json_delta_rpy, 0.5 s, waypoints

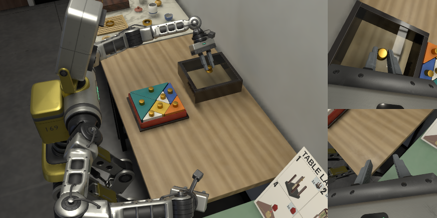R 366 -410 157, 35 61 -71, 87 -50 0, 51. L 620 227 144, 17 -61 -77, -96 -28 0, 23. Base. Camera 170 -1044 1192, 13 70 -70, 98 -22 -4

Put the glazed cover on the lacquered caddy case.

{"right": {"position": {"x": -0.8, "y": 0.5, "z": -0.1}, "rotation": {"roll": 0.0, "pitch": 0.0, "yaw": -0.4}}, "left": {"position": {"x": -112.4, "y": -24.5, "z": 45.3}, "rotation": {"roll": -0.4, "pitch": -0.2, "yaw": 0.2}, "grip": 0.09}, "base": {"forward": -0.1, "left": 0.0, "turn_left": 0.0}}
